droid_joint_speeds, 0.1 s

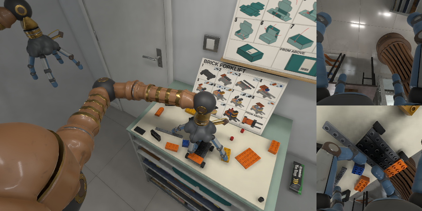R joints 8 77 94 123 103 93 -77, 276 -685 54, 0 0 -100, -60 80 0, 22, tips 0 -22 161, 132 0 168, 0 20 160, -134 0 167. L joints 3 104 -85 63 -80 101 -28, 746 -121 334, 0 0 -100, 0 -100 0, 195, tips 0 110 179, 110 0 179, 0 -110 179, -110 0 179. Torso joints 307. Base. Camera -73 -448 748, 69 -14 -71, -29 -95 -9

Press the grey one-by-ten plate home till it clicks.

[-0.01, 0.01, -0.02, 0.01, -0.02, 0.01, 0.00, 0.84, 0.000, -0.033, -0.006, -0.012, 0.000, 0.001, 0.000, 0.031, 0.002, 0.010, 0.000, 0.018, -0.01, 0.00, 0.00, -0.01, 0.00, 0.00, 0.00, 0.00, 0.000, 0.000, 0.000, 0.000, 0.000, 0.000, 0.000, 0.000, 0.000, 0.000, 0.000, 0.000, 0.001, 0.000, 0.000, 0.00]
